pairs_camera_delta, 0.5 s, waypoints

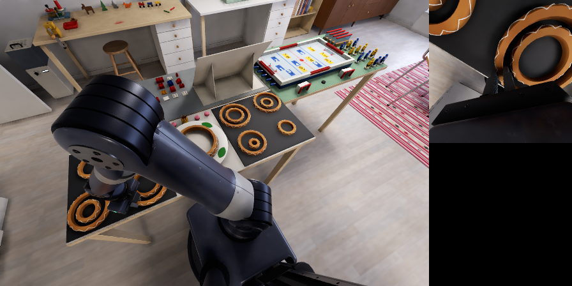R -306 230 646, 1 55 84, 19 -82 53, 14. Base. Camera 694, 0 -54 -84

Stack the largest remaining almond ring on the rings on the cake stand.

position x=+0 y=-24 z=-38 rotation rx=-0.1 ry=-0.4 rz=+0.3 grip=-2 | base forward=+0 left=+0 turn_left=+0.0
